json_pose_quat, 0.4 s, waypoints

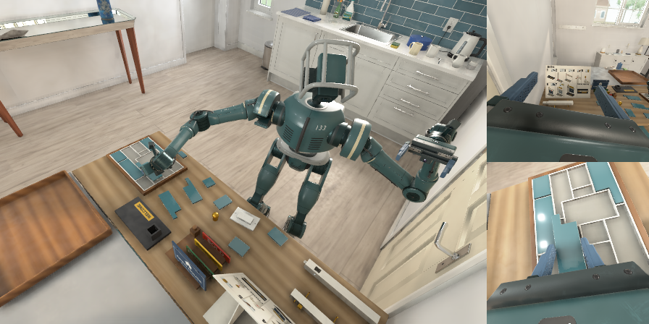R 495 -584 54, -17 -65 -74, -96 27 -1, 49. L 323 380 455, 95 -32 -7, -32 -93 -18, 110. Base. Camera 1057 99 936, -66 -26 -70, -45 89 9
{"right": {"position": [0.495, -0.584, 0.054], "rotation": [0.285, 0.561, -0.745, 0.223], "gripper": 0.049}, "left": {"position": [0.323, 0.380, 0.455], "rotation": [0.048, 0.708, -0.183, 0.680], "gripper": 0.110}, "base": [0.000, 0.000, 0.000]}

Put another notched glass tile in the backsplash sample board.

{"right": {"position": [0.493, -0.582, 0.052], "rotation": [0.285, 0.561, -0.744, 0.223], "gripper": 0.040}}
